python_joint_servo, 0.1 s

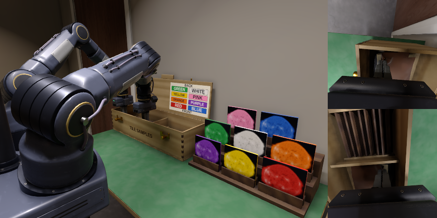R joints -25 84 27 45 -47 71 -36, 543 159 80, 0 0 -100, -100 0 0, 2. L joints 11 49 -12 78 -14 48 -99, 542 360 80, 0 0 -100, 100 0 0, 2. Torso joints 572. Base. Camera -38 -610 412, 66 71 -25, 73 -68 -3
right.servo_j([-0.432, 1.469, 0.465, 0.790, -0.816, 1.246, -0.635])
right.gripper.move(0.002)
left.servo_j([0.189, 0.857, -0.202, 1.364, -0.241, 0.834, -1.734])
left.gripper.move(0.002)
torso.move(0.572)
base.move(0.000, 0.000, 0.000)

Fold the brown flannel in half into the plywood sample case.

right.servo_j([-0.433, 1.471, 0.465, 0.785, -0.815, 1.249, -0.636])
right.gripper.move(0.007)
left.servo_j([0.190, 0.858, -0.201, 1.362, -0.240, 0.836, -1.735])
left.gripper.move(0.007)
